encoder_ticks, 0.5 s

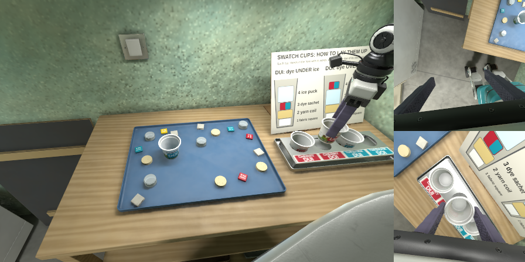R joints 88 98 -83 87 90 -96 -36, 313 -627 115, -1 0 -100, 43 -90 0, 72. L joints -9 140 42 92 -36 106 -145, 342 279 426, 0 0 -100, 0 -100 0, 128. Torso joints 378. Base. Head -28 43. Camera 143 -39 492, 65 -34 -68, -47 -88 0
3046,3164,1109,3043,3069,958,1638,72,1951,3643,2529,3100,1634,3259,394,128,378,0,0,2048,1729,2538

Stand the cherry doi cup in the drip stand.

2997,3167,1053,3047,3082,1065,1639,71,1951,3643,2529,3100,1634,3259,394,128,378,0,0,2048,1730,2537
